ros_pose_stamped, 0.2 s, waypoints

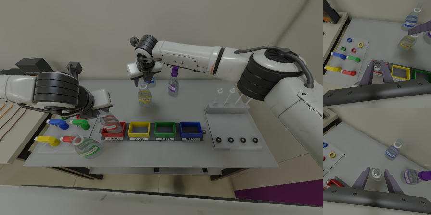R 611 129 928, 44 24 -87, 47 -88 0, 55. L 416 263 940, 46 20 -87, 39 -92 0, 26. Base. Head 3 52. Camera 145 5 1324, 61 4 -79, 6 -100 0
right_pose: {position: {x: 0.6114, y: 0.1294, z: 0.9276}, orientation: {x: -0.937, y: -0.235, z: -0.250, w: 0.065}}
right_gripper: {position: 0.0550}
left_pose: {position: {x: 0.4156, y: 0.2630, z: 0.9396}, orientation: {x: -0.947, y: -0.193, z: -0.253, w: 0.053}}
left_gripper: {position: 0.0256}
base: {forward: 0.0000, left: 0.0000, turn_left: 0.000}
head: {pan: 0.059, tilt: 0.907}

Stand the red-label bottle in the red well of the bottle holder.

right_pose: {position: {x: 0.6107, y: 0.1289, z: 0.9215}, orientation: {x: -0.938, y: -0.234, z: -0.247, w: 0.066}}
left_pose: {position: {x: 0.4152, y: 0.2630, z: 0.9292}, orientation: {x: -0.948, y: -0.187, z: -0.254, w: 0.051}}
left_gripper: {position: 0.0209}
base: {forward: -0.0005, left: 0.0000, turn_left: 0.000}
head: {pan: 0.057, tilt: 0.907}
